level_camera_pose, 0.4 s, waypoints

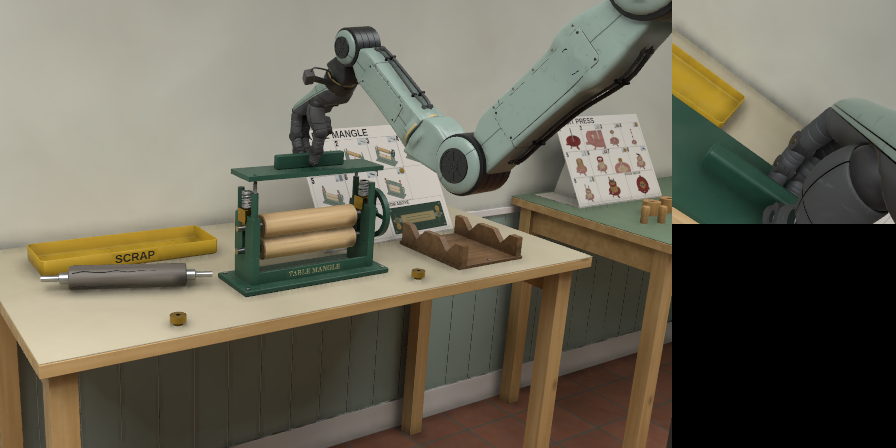R -40 299 1590, 0 100 0, -54 0 84, 10, tips 20 41 148, 31 70 149, 8 70 149, -14 52 68. Base. Camera 558, 1 27 96, 100 -5 0
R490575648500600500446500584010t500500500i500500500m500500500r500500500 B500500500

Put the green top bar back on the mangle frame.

R490578647500600500446500584000t503528488i498487495m499485492r500499500
